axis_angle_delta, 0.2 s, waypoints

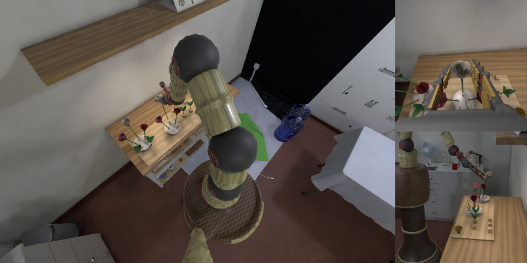R 704 -135 357, 78 0 -62, 1 -100 0, 49. Base. Camera 27 144 1092, 37 -34 -87, -68 -74 0

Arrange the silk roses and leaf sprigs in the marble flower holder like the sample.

position: -0.3 0.0 -0.6; gripper: 4.2
base: 0.0 0.0 0.0
